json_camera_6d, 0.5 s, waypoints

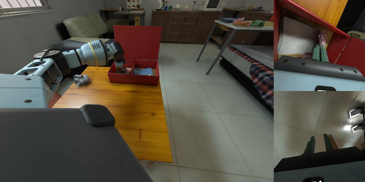R 341 477 271, -3 66 75, -91 29 -29, 30. L -133 -195 745, -8 23 97, -5 -97 22, 3. Base. Head 50 45. Camera 1015, 0 -71 -71
{"right": {"position": [0.341, 0.477, 0.271], "rotation": [0.413, 0.691, -0.593, -0.910, 0.292, -0.294], "gripper": 0.030}, "left": {"position": [-0.133, -0.195, 0.745], "rotation": [-0.996, 0.029, -0.084, -0.047, -0.973, 0.225], "gripper": 0.003}, "base": [0.000, 0.000, 0.000], "head": [0.874, 0.787]}

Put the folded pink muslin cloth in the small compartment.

{"right": {"position": [0.341, 0.477, 0.271], "rotation": [0.413, 0.691, -0.593, -0.910, 0.292, -0.294], "gripper": 0.030}, "left": {"position": [-0.140, -0.176, 0.739], "rotation": [-0.999, 0.019, -0.051, -0.032, -0.961, 0.274], "gripper": 0.001}, "base": [0.000, 0.000, 0.000], "head": [0.873, 0.787]}
